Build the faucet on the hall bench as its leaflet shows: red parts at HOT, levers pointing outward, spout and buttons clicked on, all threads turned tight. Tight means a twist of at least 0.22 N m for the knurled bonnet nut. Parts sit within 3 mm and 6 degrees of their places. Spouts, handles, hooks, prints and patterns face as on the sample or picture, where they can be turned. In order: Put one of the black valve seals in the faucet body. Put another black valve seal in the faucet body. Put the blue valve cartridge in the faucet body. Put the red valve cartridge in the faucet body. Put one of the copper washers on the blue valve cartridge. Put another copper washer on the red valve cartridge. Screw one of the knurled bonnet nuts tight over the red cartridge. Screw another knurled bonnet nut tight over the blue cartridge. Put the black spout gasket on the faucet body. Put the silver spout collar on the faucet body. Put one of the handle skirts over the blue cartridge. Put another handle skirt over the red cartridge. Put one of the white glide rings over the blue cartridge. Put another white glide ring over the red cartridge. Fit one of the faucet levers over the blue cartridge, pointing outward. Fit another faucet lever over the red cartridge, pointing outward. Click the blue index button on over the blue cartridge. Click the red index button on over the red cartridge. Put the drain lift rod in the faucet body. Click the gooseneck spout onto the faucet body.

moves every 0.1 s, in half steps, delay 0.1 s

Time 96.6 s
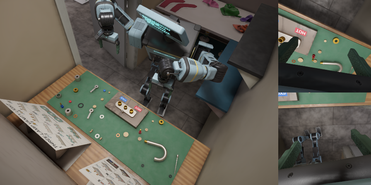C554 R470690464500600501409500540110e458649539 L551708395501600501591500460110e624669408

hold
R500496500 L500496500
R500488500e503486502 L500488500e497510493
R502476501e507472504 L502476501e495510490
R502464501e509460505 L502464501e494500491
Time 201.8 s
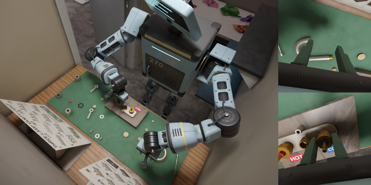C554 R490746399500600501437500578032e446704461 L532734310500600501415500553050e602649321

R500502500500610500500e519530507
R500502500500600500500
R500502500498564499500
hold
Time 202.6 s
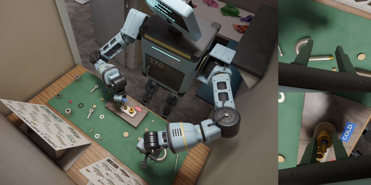C554 R490746399500600501512499599032e450710462 L532734310500600500415500553050e602649321

R500502500500498500508
hold
hold
R500498500500492500500e492490498
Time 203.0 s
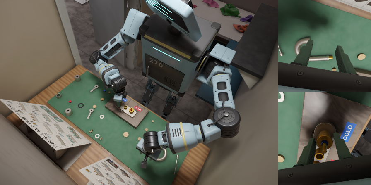C554 R490746399500600501512499599040e450710462 L532734310500600500415500553050e602649321

R500498500500454500500e472464492
R500500500500412500500
R500500500500392500500
R500500500500388500500
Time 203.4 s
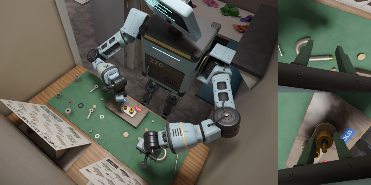C554 R490746399500600501469499595040e445703460 L532734310500600500415500553050e602649321

R498500499500386500500e479464492
R500500500501386498500
R500500500500388500500
R500500500500388500500
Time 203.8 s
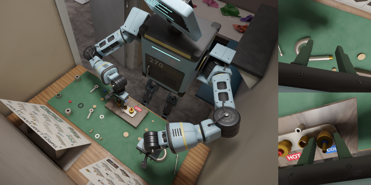C554 R490746399500600500409500540040e441696459 L532734310500600500415500553050e602649321

R500498500500388500500
R500500500500388500500
R500500500500386500500
R500500500500388500500e487470490
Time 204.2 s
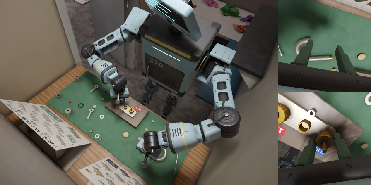C554 R490746399500600500405500470040e440692458 L532734310500600501415500553050e602649321

R500500500500390500500
R500500500500392500500
R500498500500390500500e496488495
R498498499500388500500
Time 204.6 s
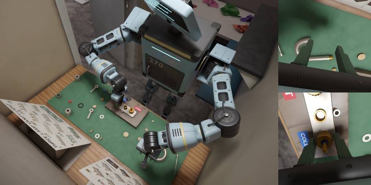C554 R490746399500600500466500406040e437686456 L532734310500600500415500553050e602649321

R500500500500388500500
R500500500500388500500
R500500500500388500500
R498500499499388502500
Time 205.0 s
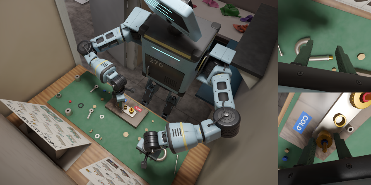C554 R490746399501600500547500412040e436682454 L532734310500600500415500553050e602649321

R500500500499386502500
R502500501500386500500
R500498500500388500500e496472488
R498500499500394500500
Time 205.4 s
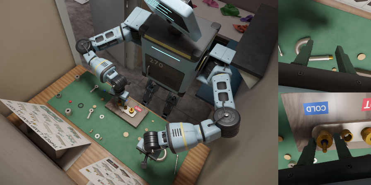C554 R490746399500600500594500466040e435679453 L532734310500600500415500553050e602649321

R500500500500428500500
hold
hold
R500500500500500500500
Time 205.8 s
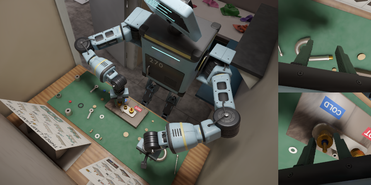C554 R490746399500600500598500517040e435676451 L532734310500600501415500553050e602649321

R500500500500500500485
hold
hold
R498500499
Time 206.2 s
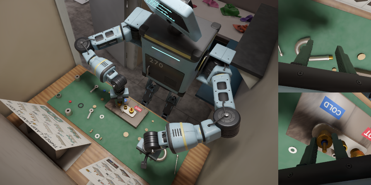C554 R490746399500600500598500517032e435676451 L532734310500600501415500553050e602649321

R498500499500520500500
R498500499500564500492
R498500499500598500500
R498500499500610500500
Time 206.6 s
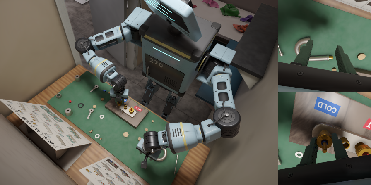C554 R490746399500600500597500477031e435678452 L532734310500600500415500553050e602649321

R498500499500612500500
R498500499500612500500e505516508
R498500499500612500500
R498500499500612500500
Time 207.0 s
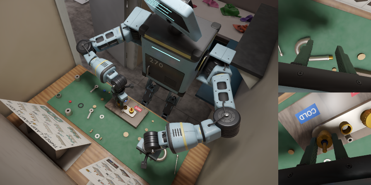C554 R490746399500600500549500413031e436682454 L532733310500600500415500553050e602649321

R498500499500612500500
R498500499500612500500
R498500499498612499500
R498500499498612499500e505520508
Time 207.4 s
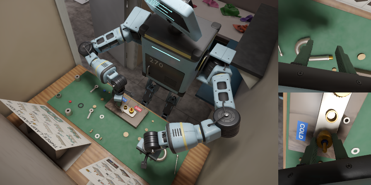C554 R490746399500600500479500402031e437687455 L532734310500600501415500553050e602649321

R498500499500612500500
R498502499500612500500
R498502499500612500500
R498502499500612500500
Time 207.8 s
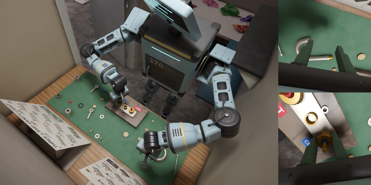C554 R490746399500600501409500458031e440693458 L532734310500600500415500553050e602649321

R498502499500612500500
R498502499500612500500e512522507
R498502499500612500500
R498502499500612500500
